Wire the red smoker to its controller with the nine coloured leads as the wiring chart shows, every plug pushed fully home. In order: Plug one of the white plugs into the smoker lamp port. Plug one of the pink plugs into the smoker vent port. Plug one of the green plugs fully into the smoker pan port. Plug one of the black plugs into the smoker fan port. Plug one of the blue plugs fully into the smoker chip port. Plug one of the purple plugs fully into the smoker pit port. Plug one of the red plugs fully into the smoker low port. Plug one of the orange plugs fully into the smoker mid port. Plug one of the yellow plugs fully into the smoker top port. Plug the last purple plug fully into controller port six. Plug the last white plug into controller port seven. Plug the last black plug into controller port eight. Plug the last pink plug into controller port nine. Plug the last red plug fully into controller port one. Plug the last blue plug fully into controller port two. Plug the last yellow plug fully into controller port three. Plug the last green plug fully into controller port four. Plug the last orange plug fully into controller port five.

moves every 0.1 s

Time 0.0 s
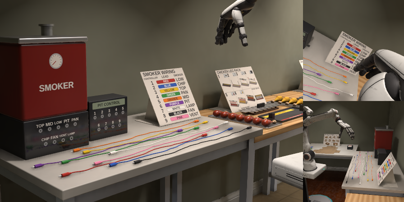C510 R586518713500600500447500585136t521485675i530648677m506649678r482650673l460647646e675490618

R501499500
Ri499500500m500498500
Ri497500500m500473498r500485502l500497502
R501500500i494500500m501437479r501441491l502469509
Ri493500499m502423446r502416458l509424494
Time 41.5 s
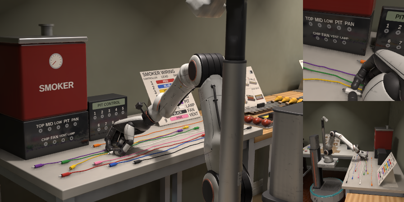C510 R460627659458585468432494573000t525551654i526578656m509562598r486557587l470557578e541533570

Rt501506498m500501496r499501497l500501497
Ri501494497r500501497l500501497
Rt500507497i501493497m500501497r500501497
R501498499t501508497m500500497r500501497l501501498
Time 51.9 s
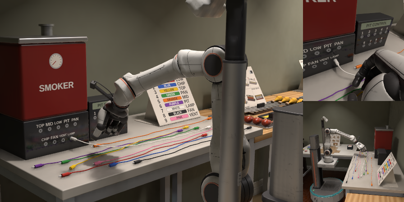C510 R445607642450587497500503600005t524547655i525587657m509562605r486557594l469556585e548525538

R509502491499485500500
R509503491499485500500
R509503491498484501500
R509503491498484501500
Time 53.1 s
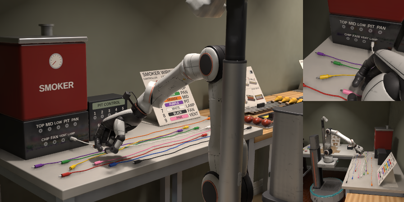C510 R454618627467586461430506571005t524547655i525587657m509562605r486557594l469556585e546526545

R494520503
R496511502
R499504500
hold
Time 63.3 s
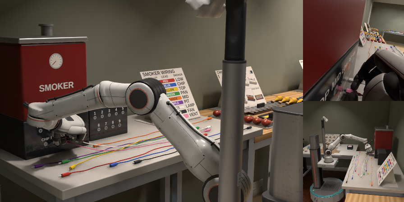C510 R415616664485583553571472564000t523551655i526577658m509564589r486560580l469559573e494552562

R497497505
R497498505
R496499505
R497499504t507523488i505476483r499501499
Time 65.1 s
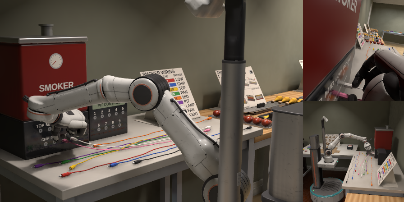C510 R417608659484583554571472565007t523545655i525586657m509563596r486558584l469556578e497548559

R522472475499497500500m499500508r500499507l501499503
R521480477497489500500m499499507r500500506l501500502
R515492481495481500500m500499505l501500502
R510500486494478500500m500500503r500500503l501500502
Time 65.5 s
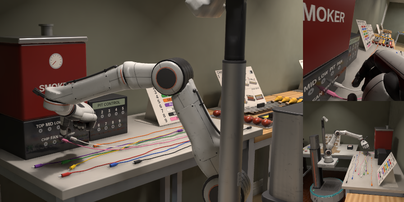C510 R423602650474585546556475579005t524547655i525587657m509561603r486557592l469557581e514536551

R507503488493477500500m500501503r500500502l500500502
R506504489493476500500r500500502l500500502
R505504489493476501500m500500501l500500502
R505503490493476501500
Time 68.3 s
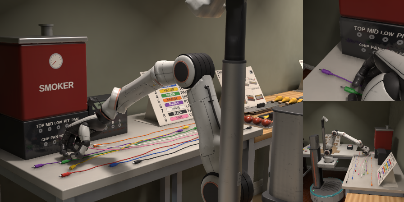C510 R422623630468585458427506568005t524547655i525587657m509562605r486557594l470555584e529533562

R498502500502503501500
R497503499502504502500
R495505499502504503500
R495506499503505503500
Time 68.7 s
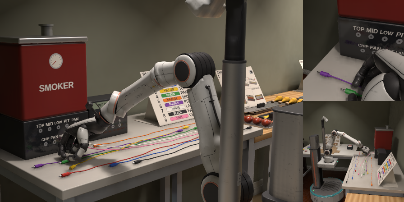C510 R419625630463585463430501572005t524547655i525587657m509562605r486557594l470555584e530532561

R496507499
R497507500501502501500
R499506500
R500504499
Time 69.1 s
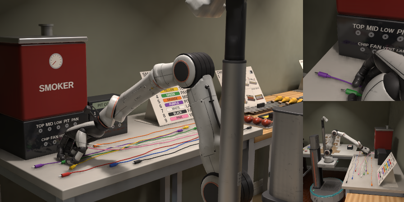C510 R418627630461585465432499574005t524547655i525586656m509562605r486557594l470555584e529532561

hold
hold
Rt501503500i500498501
R501502499t500505500i500496501
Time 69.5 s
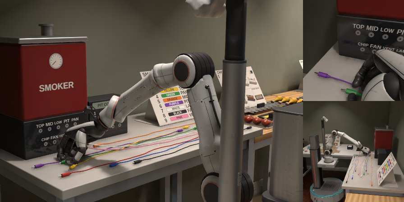C510 R418627630461585466433499574003t524548655i525585656m509562605r486557594l470555584e529532560

R501501499
R501501498t500504500i500501500
Rt500503500
R501501498t500503500
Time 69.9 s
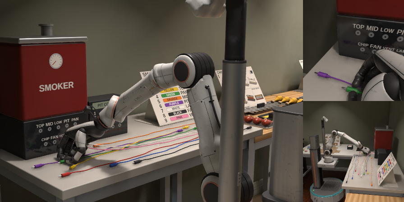C510 R418627630461585465433499574000t524553655i526584656m509562605r486557594l470555584e529532560

Rt500503500
Rt500504500
Rt500500499i500499500
Rt500503498i500496499m500500497r500500497l500501498
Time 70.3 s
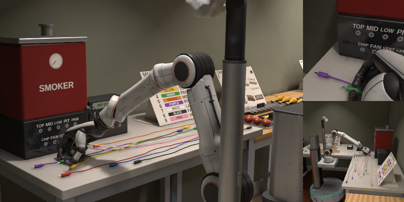C510 R418627630461585465433499574000t524555655i526584656m509562605r486557594l470555584e529532560

Rt501506496i501493497m500499495r500500496l501500496
Ri501493497r500500496l501501496
Rt501506497m500500495r500500496l501501496
Rm500500495r500500496l501501496
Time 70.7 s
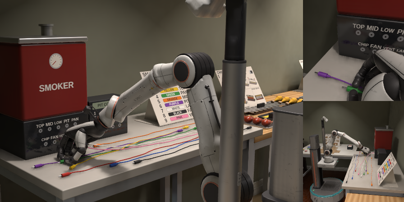C510 R418627630461585465433499574000t525556654i526583655m509561599r486557589l470557579e529532560

R501499499r500500496
Rm500500496r500501496l500501497
Rm500500496r500501496l500501497
hold
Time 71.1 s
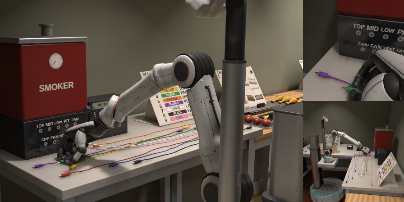C510 R418627630461585465432499574000t525556654i526583655m509561593r486558584l470558575e529532560

R501498500m500501496r499501496l500501497
R501496499
R501491499
R501483501m500502499r500502499l500501499
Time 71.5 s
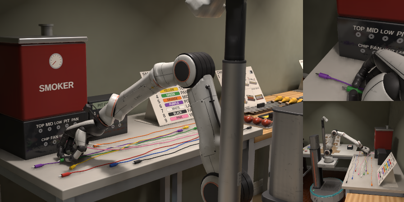C510 R418625630461585465432500574000t525556654i526583655m509562590r486558580l469559573e529532560

R502475504500501500500
R505467508500504500500
R507462513500507500500r499502499
R510466515500513500500
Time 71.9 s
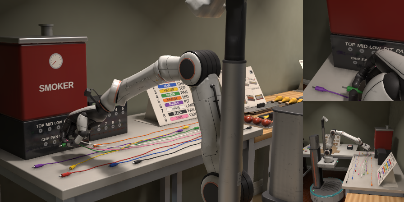C510 R420610635458585468439500579000t525556654i526583655m509564589r486561580l469560572e533530557

R511477516500520500500
R510485513500521500500
R509492510501519499500
R508496509501518499500
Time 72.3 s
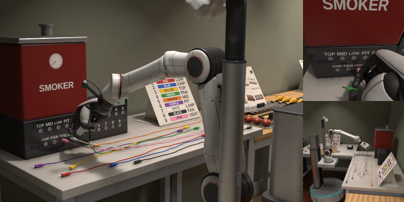C510 R424605641451585482466500594000t525556654i526583655m509564589r485561579l469560572e537528550

R507496508501518500500
R507496508501517500500
R507496508501516499500
R507496508500517499500
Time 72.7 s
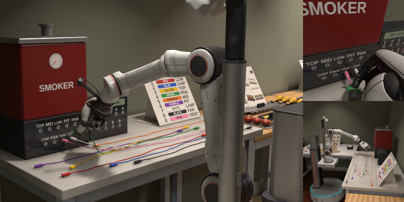C510 R426603646448585495491500600000t525556654i526583655m509564589r485561579l469560572e539527547

R506496508500518499500
R507495510501520499500
R508495511501523499500
R508495512501524499500
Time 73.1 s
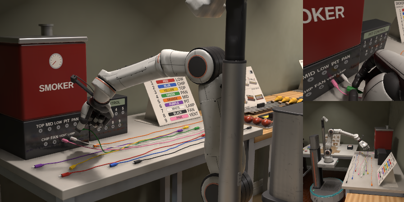C510 R430601652449585512523500597000t525556654i526583655m509564589r485561579l469560572e537527546

R508495513501525499500
R509495514500526500500
R508495513500525500500
R507496513500524499500
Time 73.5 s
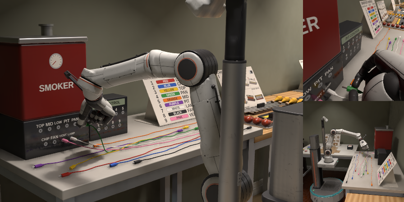C510 R434598659456585531558501581000t525556654i526583655m509564589r485561579l469560572e530529550

R505498512500522499500
R502504513500518499500
R495511515500511499500
R491514513500505499500
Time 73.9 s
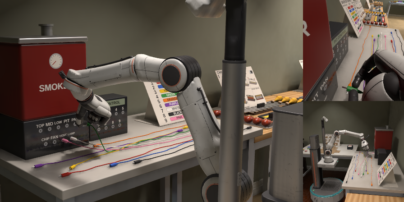C510 R434601666465585539575500566000t525556654i526583655m509564589r485561579l469560572e519534556

R494511508
R497505503
R500501501
hold
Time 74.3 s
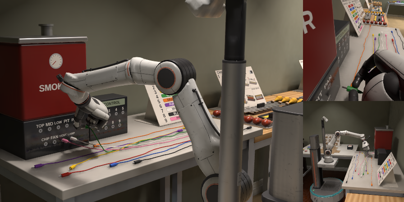C510 R432603667466585539575500566000t525556654i526583655m509564589r485561579l469560572e516537559

hold
R498499501
R495499502
R491498505499499499500
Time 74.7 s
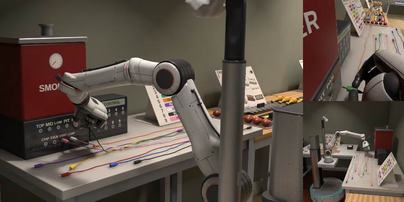C510 R431603668466585539575500566000t525556654i526583655m509564589r485561579l469560572e515537559

R488498507
R489499508499499499500
R493499506
R497498504
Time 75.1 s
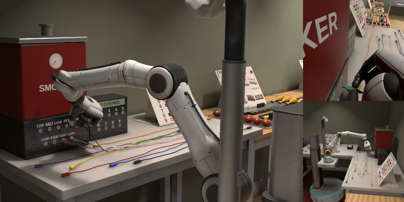C510 R426603671467587537574500567000t525556654i526583655m509564589r485561579l469560572e510541563

R498499503
R498499503
R499498503
hold
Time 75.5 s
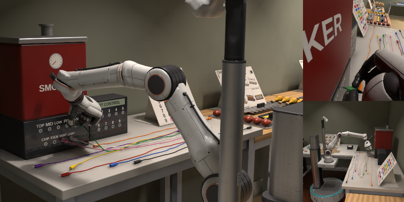C510 R425603672467586538574500567000t524556654i526583655m509564589r485561579l469560572e509542564

hold
hold
Rt501504498i501496499m500500499
R500499500
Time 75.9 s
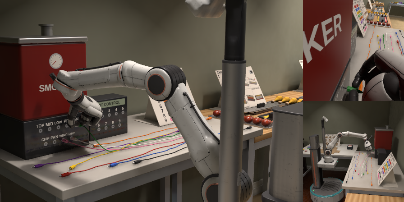C510 R425603672466586538574500567000t524556654i526583655m509564589r485561579l469560572e509542564

R499499501t501505498
R499500502t502506497i501494497
R499500503t502508497i501492497
R498500503t502509496i501491496
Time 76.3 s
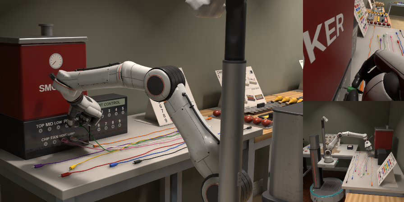C510 R424603673467586538574500567000t524556654i526583656m509564588r485561579l469560572e508543564

R498499503t502510495i501490495
R499499502t502512494i502489494
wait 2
Rt502509496i501492496
R501499500t501503499i501497499
R501499499t500499500i500501500
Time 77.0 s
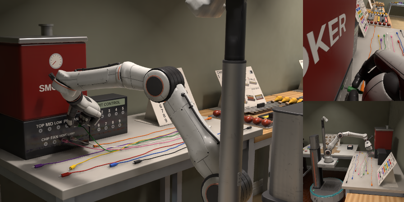C510 R424603673466586538574500567000t524556654i526583656m509564588r485561579l469560572e508543565

R502499499t500498500
R504500496t500498500i500502500
R507501493
R507501492
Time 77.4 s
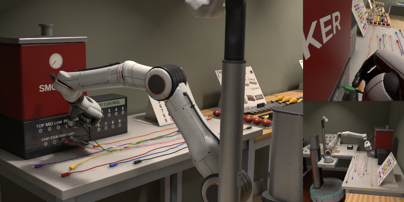C510 R426603671466586538574500567000t524554654i526585656m509564588r485561579l469560572e509542564

R506502493
R504501496
Rt500498500m500499503r501499502l500499502
Rt500496500i499499500m500499508l499499502
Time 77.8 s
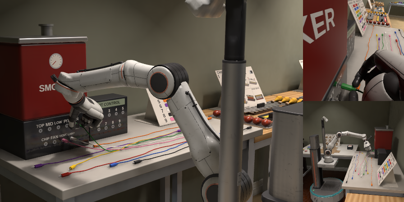C510 R427604670466586538574500567000t524553654i526585656m509563590r486560581l468559573e511540562

Rm500499508r501497508l500497507
Rt501502501i500498501m500499514r500497513l501497511
Rt501505501i501496501l502497510
Ri501495500
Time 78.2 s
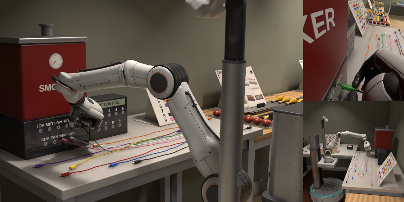C510 R427604670466586538574500567000t524554655i526582657m509562605r486557593l469555584e511540562

Rt500504500i500498500
Rt500503500i500501500
Rt500503498i500495498m499500499r500500499l501501499
Rt502510493i503486493m500500496r500500496l501501497
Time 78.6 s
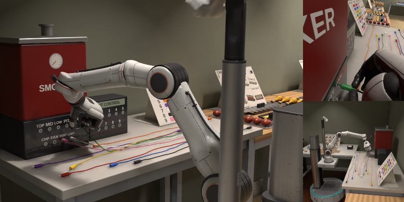C510 R427604670466586538574500567000t524557655i526581657m509562605r486557593l470556584e511540562

Rt503518488i504479487m500499495l501501496
Rt503521487i504478486m500500495r500500496l501500496
Rm500500495r500500496l501501496
Ri503479487m500500496r500500496
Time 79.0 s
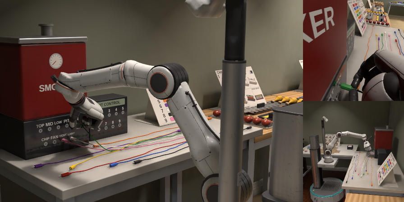C510 R427604670467586538574500567000t525557654i527579656m509562598r486557588l471557579e511540562

Rm500500496r499501496l500501497
Rm500500496r499501496l500500497
Rm500500496r499501496l500501497
R500498501m500500496r500501496l500501497
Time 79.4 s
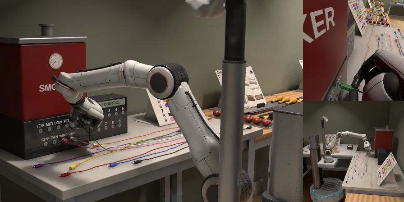C510 R427604670467586537574500567000t525557654i527579656m509562593r486558583l470558575e511541562

R500498502
R499499503m500501497r500502498l500501498
R498499504
R497498504t504521488i504479488m500502498r499502498
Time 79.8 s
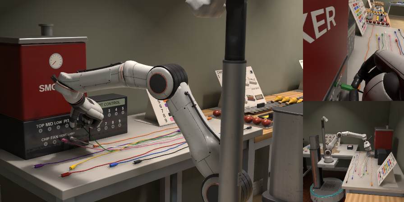C510 R427604671467587538575500567000t523557654i527579655m509563590r486560581l469559573e510541563

R496497504
R496498504
R496499504
R497500503
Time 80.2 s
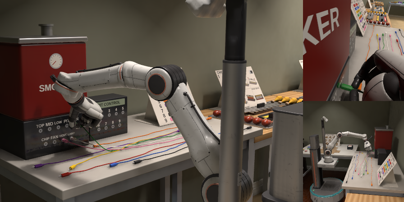C510 R426604672467586538575500567000t523557654i526579655m509564589r485560580l469559573e509542564

R497499503
hold
hold
R499499501t505518489i504482489m500500501r500501500
R500499499t503506495i502492495m500500503r500498503l501498505
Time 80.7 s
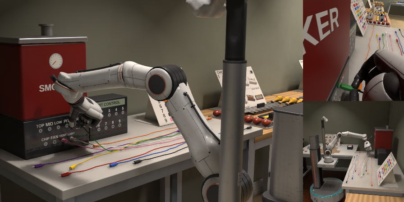C510 R426604672466586538575500567000t523557654i526579655m509564589r485560580l469559573e509542564

R500499499t502492501i500505500m500498509r500498507l502496507
R500498499t501487502i499510501m500498514r500497512l501498506
R502495498t500487502i498511502l500499503
R505491495t500493501i498508502m500500507r500500506l500500502
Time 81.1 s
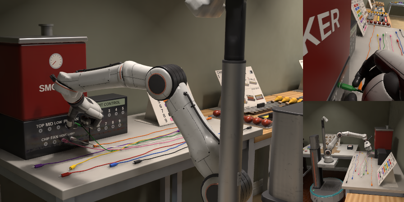C510 R426604671466586538574500567007t524546655i525588656m509561603r486557591l469556580e510541563

R510484491i499502501r500500503l500500502
R515479486t500501500i500499500l501500502
R524479478500498500500l501500502
R532485472500495500500l501500503
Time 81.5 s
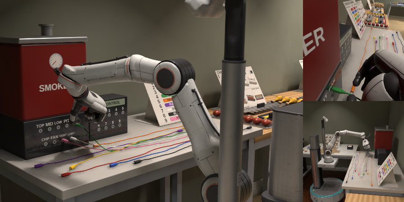C510 R432596665466586538573500568009t524545655i525590657m509562605r486557594l470556582e517535557

R536494475500488500500
R537503480499481500500
R537508483498477500500
R537509483499476500500
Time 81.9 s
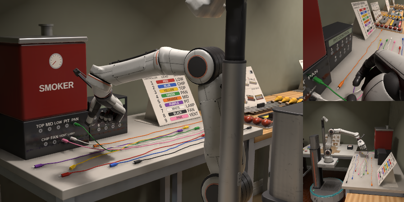C510 R447597655457586527553500584009t524545655i525589657m509562605r486557594l470556584e539527544

R536509484499475500500
R535508485499476500500
R530506488500480500500i500499500
R522504491500485500500
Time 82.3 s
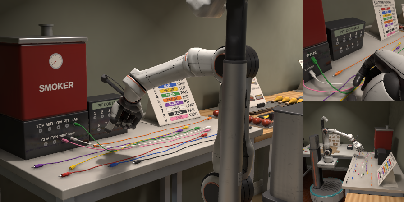C510 R460601647450586511521500598009t524545655i525589657m509562605r486557594l470556584e554525531

R519505492499487500500
R518504493499488500500
R518504494500488500500
R518504494500488500500
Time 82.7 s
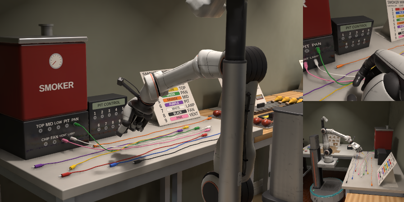C510 R468603643449586501502500600009t524545655i525589657m509562605r486557594l470556584e557526525

R517504493500488500500
R517504493500488500500
R517505492499487500500
R518506491499486500500
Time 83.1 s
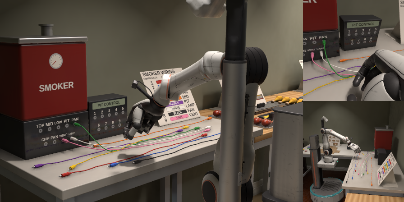C510 R475605639449586491483500599009t524545655i525589657m509562605r486557594l470556584e557526522

R519506491499486500500
R522506490499484500500
R526508488499480500500
R528511487499477501500
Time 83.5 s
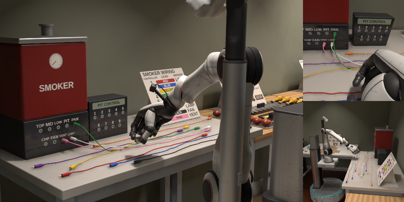C510 R485608634453586479459500591009t524545655i525589657m509562605r486557594l470556584e554526523

R526515488499476501500
R519520492499479500500
R507526498499487500500
R498526503498494499500
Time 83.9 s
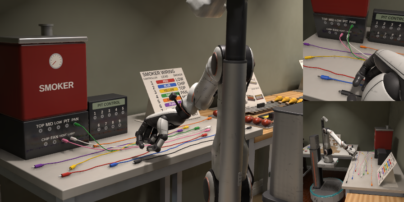C510 R492616630459586468436498576009t524545655i525589657m509562605r486557594l470556584e552525534

R495519503498497499500
R496511502
hold
R500500500
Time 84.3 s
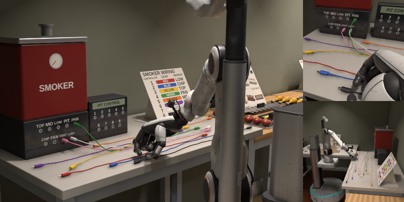C510 R491622631461585465433500575009t524545655i525589657m509562605r486557594l470556584e551525540

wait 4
R500500500
hold
hold
R500500499
hold
hold
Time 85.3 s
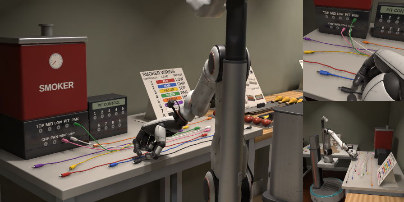C510 R491622631461585465434500575009t524545655i525589657m509562605r486557594l470556584e551525540

R498500500
R496502499
R493505498
R490507497
